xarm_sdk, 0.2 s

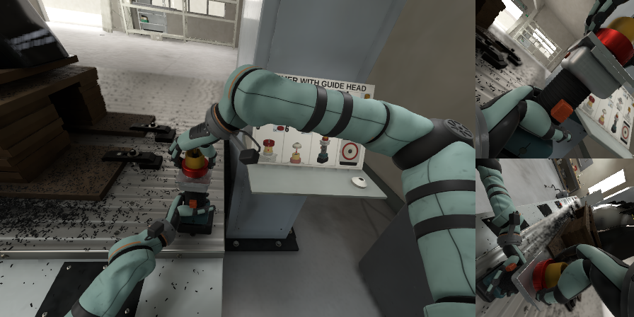R 559 -107 225, 28 -12 -95, 37 93 -1, 50, tips 13 8 105, 18 71 105, 4 70 105. L 561 -138 98, -1 -100 0, -100 1 1, 21, tips 10 -11 107, 21 -48 99, 4 -41 99. Base. Head -24 20. Camera 244 -39 483, 71 -38 -59, -39 -91 12
right.set_servo_cartesian([559.2, -107.1, 225.2, -179.5, 17.5, 158.6])
right.set_gripper_position(530)
right.move_thumb(13.1, 7.9, 104.7)
right.move_index(18.5, 71.2, 105.2)
right.move_middle(3.6, 70.4, 105.1)
left.set_servo_cartesian([561.1, -137.8, 97.9, 82.5, -89.5, 7.0])
left.set_gripper_position(222)
left.move_thumb(10.4, -10.9, 106.6)
left.move_index(20.8, -47.8, 99.4)
left.move_middle(4.2, -41.3, 98.5)
base.move(0.0, 0.0, 0.0)
head.move(-24.0, 20.0)

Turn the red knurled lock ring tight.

right.set_servo_cartesian([559.1, -106.7, 225.7, -179.6, 18.0, 133.9])
right.set_gripper_position(376)
right.move_thumb(14.4, 35.2, 99.2)
right.move_index(17.2, 52.0, 102.2)
right.move_middle(4.0, 59.3, 103.1)
left.set_servo_cartesian([560.5, -137.2, 98.9, 22.3, -89.9, 67.4])
left.set_gripper_position(62)
left.move_thumb(11.1, -29.1, 105.8)
left.move_index(17.5, -35.3, 94.1)
left.move_middle(4.2, -32.2, 92.3)
base.move(-0.1, -0.1, 0.0)
